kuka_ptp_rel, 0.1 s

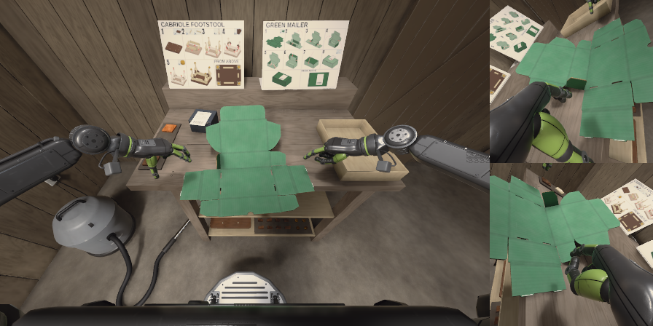R joints 84 71 -97 94 128 -42 -59, 496 -287 954, 12 18 -98, 50 84 22, 0, tips 33 78 94, 29 110 121, 5 41 64, -10 38 59, -22 37 55. L joints 65 73 -69 109 102 -48 -29, 461 248 979, 9 -11 -99, -55 82 -15, 96, tips 15 12 123, 24 -106 124, 6 -106 126, -10 -40 66, -22 -39 59. Torso joints 444. Base. Head 0 49. Camera 101 0 1410, 66 0 -75, 0 -100 0

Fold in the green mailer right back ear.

R: PTP_REL {A1 -1.20, A2 -3.88, A3 -0.96, A4 -6.11, A5 5.76, A6 -1.79, A7 -7.73}
L: PTP_REL {A1 1.55, A2 -3.65, A3 -0.05, A4 -0.98, A5 -0.57, A6 -3.21, A7 -0.12}
L: GRIP(86.8)
L: SET_thumb({thumb_x 0.0, thumb_y -8.5, thumb_z 0.5})
L: SET_index({index_x 0.0, index_y 7.0, index_z 0.4})
L: SET_middle({middle_x 0.0, middle_y 6.1, middle_z 0.0})
SET_torso({t1 -1.7})
